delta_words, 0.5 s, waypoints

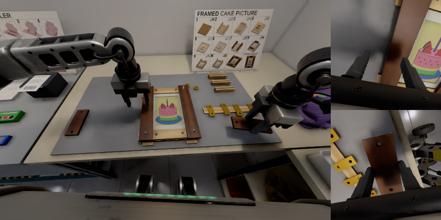R 296 328 190, 0 100 1, -15 1 -99, 47. L -105 325 279, 0 100 0, 100 0 5, 60. Base. Head 2 53. Camera 408, 0 80 60, 100 0 0

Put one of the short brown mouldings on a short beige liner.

R left 196 up 7 away 3 ccw 8 close 10 L left 181 up 1 near 29 tipaway 0 B500500500 E500500
